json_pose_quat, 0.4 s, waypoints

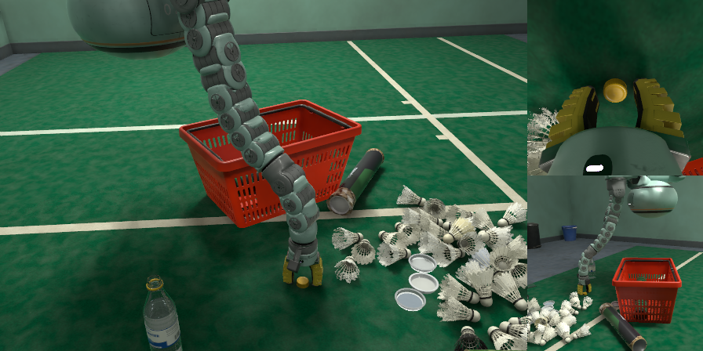R 502 35 23, 0 0 -100, -84 -54 -1, 45. Camera 1049 -671 783, -61 64 -46, 74 68 -3
{"arm": {"position": [0.502, 0.035, 0.023], "rotation": [0.003, -0.877, 0.480, -0.001], "gripper": 0.045}}

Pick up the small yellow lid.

{"arm": {"position": [0.502, 0.035, 0.019], "rotation": [-0.001, -0.877, 0.480, -0.002], "gripper": 0.044}}
